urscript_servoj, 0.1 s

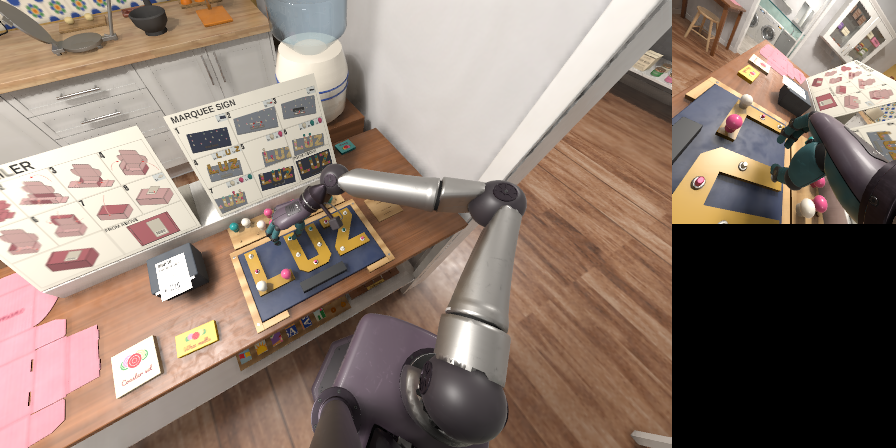R joints -3 83 82 95 -41 47 -60, 239 462 81, -18 16 -97, -71 67 24, 32, tips 15 23 124, 24 70 125, 6 70 125, -10 40 65, -22 40 58. Torso joints 688. Base. Camera 3 185 718, 46 23 -86, 44 -90 0
servoj([-0.0538, 1.4441, 1.4301, 1.6573, -0.7074, 0.8194, -1.0469])
rq_move(169)
set_thumb([0.015, 0.023, 0.124])
set_index([0.024, 0.070, 0.125])
set_middle([0.006, 0.070, 0.125])
set_ring([-0.010, 0.040, 0.065])
set_little([-0.022, 0.040, 0.058])
set_torso([0.688])
set_base([0.000, 0.000, 0.0000])

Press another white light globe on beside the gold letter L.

servoj([-0.1690, 1.4956, 1.4625, 1.3471, -0.6692, 1.0620, -1.2199])
set_little([-0.022, 0.040, 0.059])
set_base([0.000, 0.000, -0.0001])
